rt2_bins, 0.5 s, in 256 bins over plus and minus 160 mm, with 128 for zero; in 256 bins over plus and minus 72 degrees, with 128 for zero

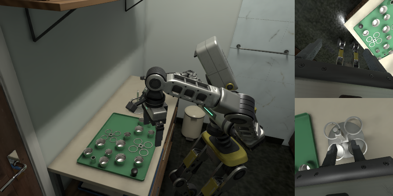R 303 -523 103, 42 -28 -86, -56 -83 -1, 38. L 494 176 402, 0 0 -100, 0 -100 0, 110. Base. Camera 706 674 869, -30 -80 -52, -94 33 5

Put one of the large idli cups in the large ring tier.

0 152 204 155 129 129 125 168 128 128 128 128 128 128 0 128 128 128
